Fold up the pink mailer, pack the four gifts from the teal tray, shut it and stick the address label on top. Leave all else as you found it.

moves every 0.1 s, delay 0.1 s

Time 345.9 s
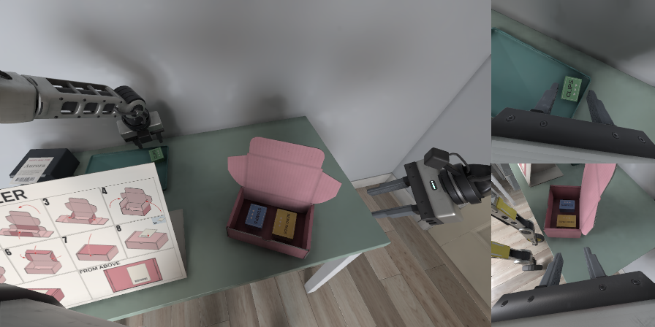C549 R570604311439577519509483598040e624552232 L422627383486594531591500542054e408536310 E512550

L502500500
hold
hold
hold
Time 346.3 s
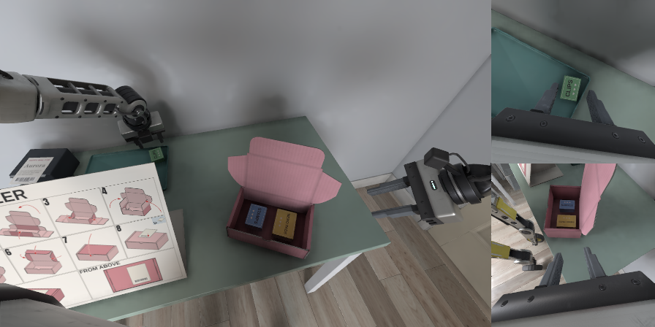C549 R569604311439577519509483598040e624552232 L423627383486594531591500542054e408536310 E512550

L500516500500499500500
L500532499
L500535499
L500526500
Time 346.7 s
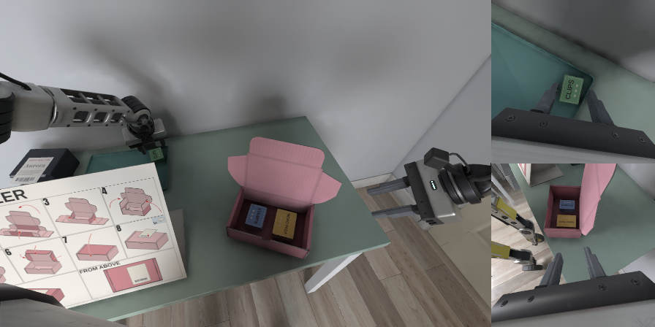C549 R569604311439577519509483598040e624552232 L423638382486594531590500543054e412543311 E512550

L500514500
hold
hold
L500500500500500500497
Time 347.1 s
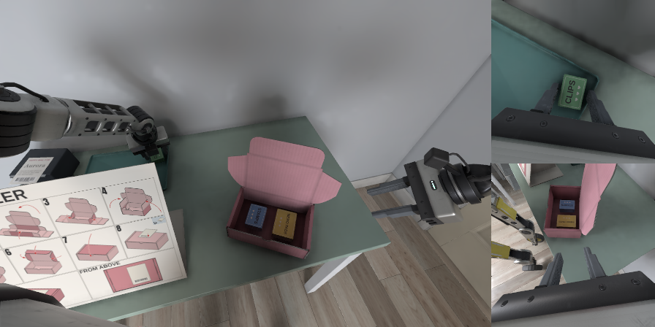C549 R569604311439577519509483598040e624552232 L423641383486594531590500543054e414545311 E512550

L500500500500500500497
L500500500500500500497
hold
L500500500500500500497
